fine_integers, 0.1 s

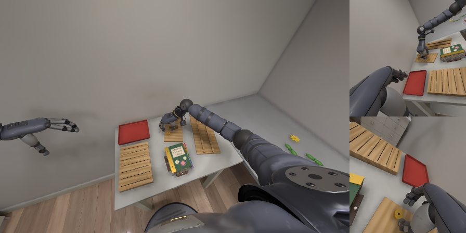R 564 -125 61, 0 0 -100, 34 94 0, 36, tips 15 22 124, 24 72 125, 6 74 125, -10 40 65, -21 39 59. L 485 315 281, 0 -24 -97, -51 84 -21, 96, tips 15 12 123, 21 -106 124, 4 -106 125, -13 -107 122, -28 -104 102. Base. Camera 126 -25 671, 64 -21 -74, -31 -95 0
56423,-12514,6080,-5453,-30923,18,3553,1522,2230,12371,2362,7169,12491,615,7397,12475,-963,4031,6513,-2122,3932,5895,48451,31468,28109,8002,-29497,3658,9600,1509,1199,12309,2107,-10567,12423,399,-10621,12529,-1252,-10689,12155,-2812,-10439,10221,0,0,0

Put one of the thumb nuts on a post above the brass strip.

56370,-12429,5907,-5455,-30979,9,2908,1570,2834,12286,2362,6850,12453,613,7102,12436,-962,4036,6476,-2122,3880,5814,48429,31456,28119,7999,-29495,3663,9600,1509,1197,12309,2107,-10567,12423,399,-10621,12530,-1252,-10688,12155,-2812,-10439,10221,1,-1,3
